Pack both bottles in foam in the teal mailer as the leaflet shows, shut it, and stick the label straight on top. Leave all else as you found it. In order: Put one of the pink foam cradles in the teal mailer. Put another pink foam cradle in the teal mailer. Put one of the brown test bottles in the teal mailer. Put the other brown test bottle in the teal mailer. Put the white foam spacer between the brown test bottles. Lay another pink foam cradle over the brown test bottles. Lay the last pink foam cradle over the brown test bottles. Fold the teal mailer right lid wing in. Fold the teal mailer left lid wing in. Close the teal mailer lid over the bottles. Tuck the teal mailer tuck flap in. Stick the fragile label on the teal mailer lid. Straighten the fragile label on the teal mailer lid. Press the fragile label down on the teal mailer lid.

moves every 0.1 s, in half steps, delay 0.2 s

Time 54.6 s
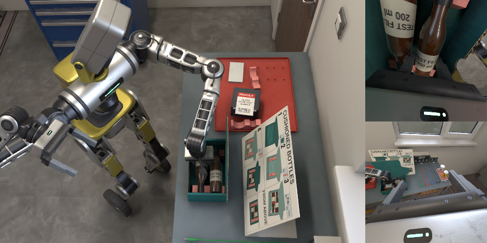C558 R416725360584540463475467409110e318750364 L494850413507599510400507505051e508778475

R495504479515510492500
R494504473519514489500e499516496
R493506467525516488500e499516496
R491508463528518486500e501518496
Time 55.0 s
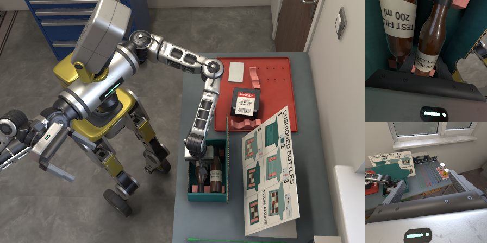C558 R415726355583539461466481408110e319753363 L494850413507599511400507505051e508778475

R492510459530522486500
R494512458534524483500
R498516456538524482500e512524484
R502520455540524482500e512522488
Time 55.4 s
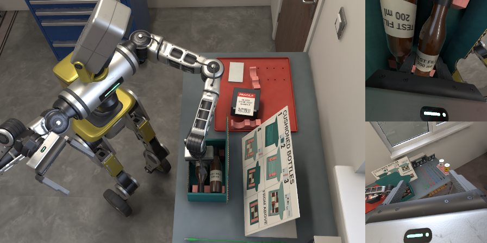C558 R414728347581540457451508413110e320757361 L494850413507599510400507505051e508778475

R506520455540524482500e514520486
R512524458540526482500e520522485
R516524459542528482500e525518480 Le502496500
R521524463542526482500e531516477 Le502498500
